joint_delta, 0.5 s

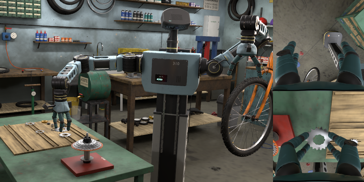R joints 81 78 -93 87 -89 79 -40, 445 -474 129, -3 3 -100, -66 -75 0, 48, tips 19 -32 131, 19 33 131, -19 33 131, -19 -33 131. L joints 12 128 10 107 133 -98 110, 353 368 444, 0 0 -100, 0 -100 0, 112, tips 19 66 131, 19 -66 131, -19 -66 131, -19 66 131. Torso joints 723. Base. Camera 1851 228 595, -96 -23 -17, -24 97 4

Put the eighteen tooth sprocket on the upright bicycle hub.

R550400535470518593578485t499513497i500479495m500478495r500522495 L501500500499500499500500 B500500500
